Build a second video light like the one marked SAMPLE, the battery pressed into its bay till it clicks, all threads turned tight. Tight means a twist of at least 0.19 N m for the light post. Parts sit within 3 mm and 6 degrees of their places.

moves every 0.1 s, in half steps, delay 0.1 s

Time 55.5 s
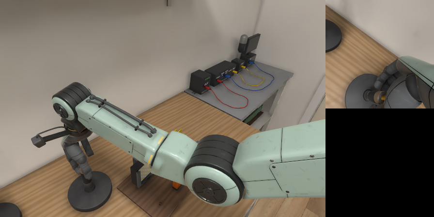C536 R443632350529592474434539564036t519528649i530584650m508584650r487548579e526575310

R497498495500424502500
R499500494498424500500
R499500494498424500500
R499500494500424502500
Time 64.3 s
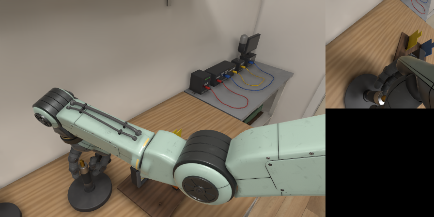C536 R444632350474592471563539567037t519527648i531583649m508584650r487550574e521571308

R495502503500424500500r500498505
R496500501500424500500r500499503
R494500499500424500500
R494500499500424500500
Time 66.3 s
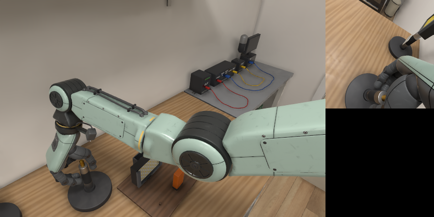C536 R443632349531592525427539444036t519528648i531583650m508584650r487548580e521566315

R505498495500422500500
R507500497500420500500
R507500497500420498500
R506500499500422498500
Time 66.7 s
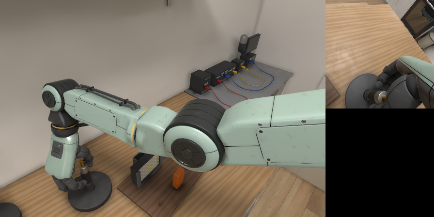C536 R443632349511592538472539412036t519528648i531583650m508584650r487548580e517560316

R508498500498420500500
R508498500498420500500
R506500501500422498500
R505500503500422498500
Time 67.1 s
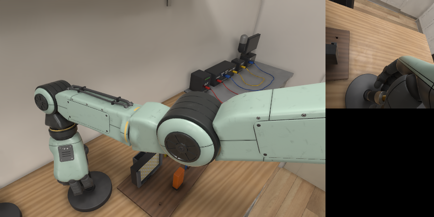C536 R444632349488592537528539412036t519528648i531583650m508584650r487548580e514556316

R505498503500426500500
R505500503500434500500
R503500503500458498500
R502500500502484499500
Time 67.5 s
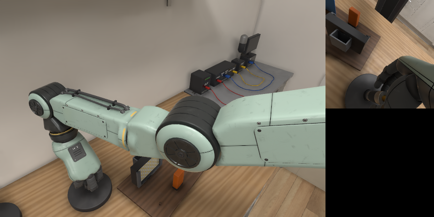C536 R444632349471592526569539438036t519528648i531583650m508584650r487548580e514557314

R500500500
hold
Rm500499500
Rt500504500i500497500m500496500
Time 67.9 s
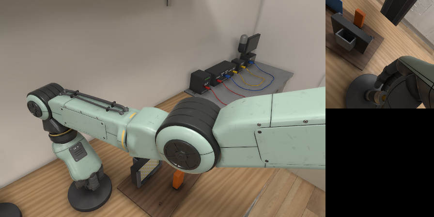C536 R444632349470592526571539441036t519528648i531583650m508584650r487548580e514557313

R502498500498502500500i500496500m500495500
Rt500504500m500495500
R502500500500502502500t500503500i500496500m500495500
Rt500499500i500496500m500495500
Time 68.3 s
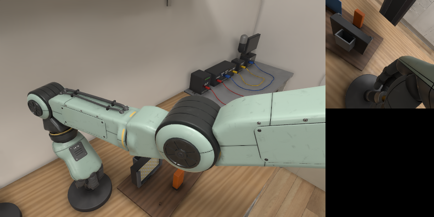C536 R444632349471592525570539440028t519532648i531580650m508578650r487548580e514557313

Rm500495500
R500500500i500496500m500501500
R500500500500502500500i500496500
R498500500500512500500
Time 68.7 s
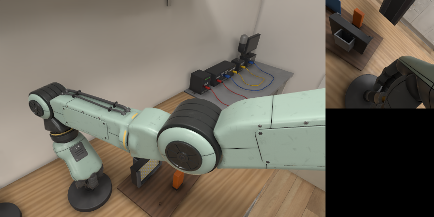C536 R445632349470592525570539440026t519530649i531575650m508576650r487548580e514558313

R498500500500526500500i499501500m500499500
R497500497500546500500t501509498i499498499m500495498r500500499
R495500497500568500500t502516496i499494498m500492497r500500496
R494498499500578500500t502519495i499491497m500491496
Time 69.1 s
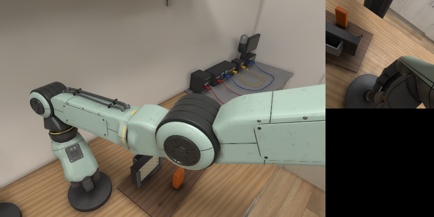C536 R444632349479592533551539423024t519532648i531574649m508576650r487548579e514556314

R494498499500580500500t502521495i498490497m500489496r500500496
R494500499501580502500t502523494i498489497m500487495r500500497
R494500501501580502500t503526492i498488496m499485494r500500497
R493500503502580500500t504529490i498486495m499483493r500501497
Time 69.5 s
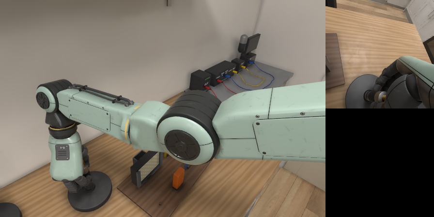C536 R444632348502592538497538408022t519534648i531572649m508577650r487548574e514556316

R493500503502582500500r500501497
R493500504504580501500r500501497
R495500505504580499500r500501497
R495500505504580499500
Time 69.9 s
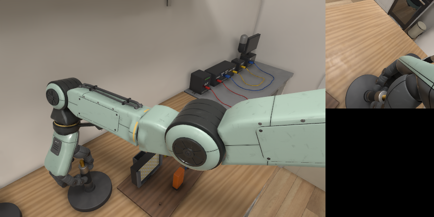C536 R444632349524593529444537426020t519535648i531572649m508577650r487549570e518560317

R497500505504578499500
R498500508505578497500t503528491m500482492r500502499
R498500508505578497500
R498500508505576497500
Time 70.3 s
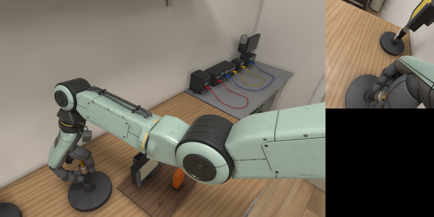C536 R443632349536593510412537472021t520535648i532572649m508577650r487551568e523568316

R501500506503576495500
R502500509501578494500
R504500509501578494500
R504500507501578494500
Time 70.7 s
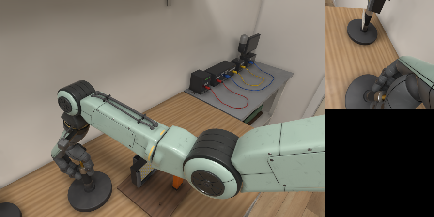C536 R443632349535593488411537527021t520535648i532572649m509577650r487552568e526574313

R506500508499576496500
R506500508499576496500
R506500508497578495500
R509500506497578495500
